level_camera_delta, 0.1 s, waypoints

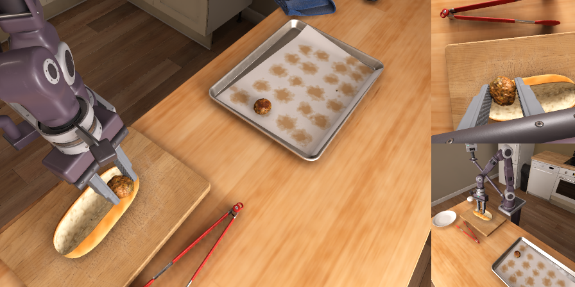R -130 508 242, 21 98 -4, -47 6 -88, 38. Camera 635, 6 83 55, 100 -7 0

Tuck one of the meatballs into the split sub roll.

R461507475498501503499
